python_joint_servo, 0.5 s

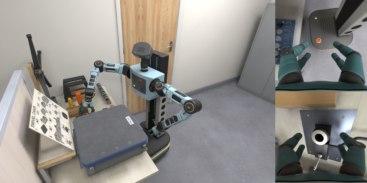R joints 105 45 -123 99 -100 59 70, 547 -233 718, 29 -6 -96, -93 21 -30, 95, tips 18 -56 131, 19 55 131, -19 56 131, -19 -56 131. L joints 54 95 -126 132 82 -22 10, 131 226 574, -8 -55 -83, -99 14 0, 60, tips 19 38 131, 19 -38 131, -19 -38 131, -19 38 131. Torso joints 523. Base. Camera 849 952 1635, -51 -68 -52, -79 61 -2
right.servo_j([1.827, 0.789, -2.152, 1.727, -1.750, 1.022, 1.222])
right.gripper.move(0.095)
right.move_thumb(0.018, -0.056, 0.131)
right.move_index(0.019, 0.055, 0.131)
right.move_middle(-0.019, 0.056, 0.131)
right.move_ring(-0.019, -0.056, 0.131)
left.servo_j([0.941, 1.665, -2.193, 2.310, 1.432, -0.380, 0.171])
left.gripper.move(0.060)
left.move_thumb(0.019, 0.038, 0.131)
left.move_index(0.019, -0.038, 0.131)
left.move_middle(-0.019, -0.038, 0.131)
left.move_ring(-0.019, 0.038, 0.131)
torso.move(0.523)
base.move(0.000, 0.000, 0.000)

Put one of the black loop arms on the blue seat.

right.servo_j([1.997, 0.829, -2.106, 1.850, -1.643, 1.179, 1.257])
right.gripper.move(0.096)
right.move_index(0.019, 0.056, 0.131)
left.servo_j([0.942, 1.669, -2.192, 2.313, 1.431, -0.383, 0.171])
torso.move(0.522)
